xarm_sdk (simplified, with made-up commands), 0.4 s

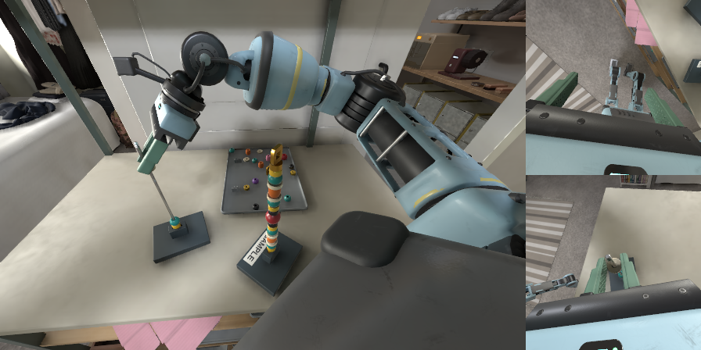R 539 -91 252, 18 66 -73, 96 -27 0, 23. L 318 181 287, 0 0 -100, 0 -100 0, 110. Base. Head -43 40. Camera 183 -58 461, 56 -52 -65, -68 -73 0
right.set_servo_cartesian([538.9, -90.7, 251.6, 179.8, -43.0, 74.6])
right.set_gripper_position(181)
left.set_servo_cartesian([317.8, 180.7, 287.0, -180.0, 0.1, 0.0])
left.set_gripper_position(850)
base.move(0.0, 0.0, 0.0)
head.move(-42.8, 40.3)

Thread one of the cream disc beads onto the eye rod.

right.set_servo_cartesian([538.1, -90.2, 160.6, 179.8, -43.0, 74.6])
right.set_gripper_position(144)
base.move(-0.1, 0.0, 0.0)
head.move(-42.6, 40.3)
